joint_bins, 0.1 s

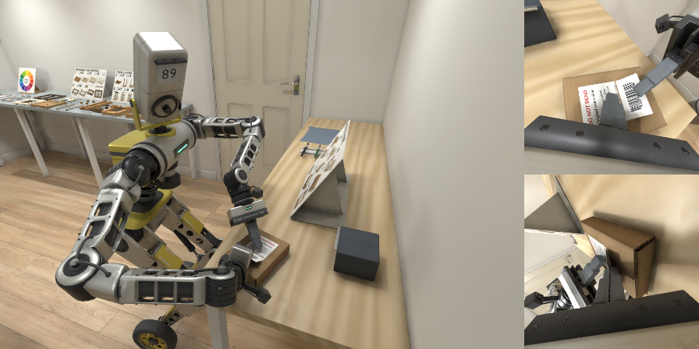R joints 33 72 -34 88 -44 81 18, 416 -296 53, 4 88 -47, -23 -45 -86, 0. L joints 97 -9 -104 86 -122 46 62, 434 -239 50, 44 -56 -70, -79 -62 0, 0. Torso joints 258. Base. Camera 553 -823 606, -16 87 -48, 98 18 0

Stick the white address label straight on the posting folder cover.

128 128 128 128 128 128 128 0 128 128 128 128 128 128 128 1 128 128 128 128
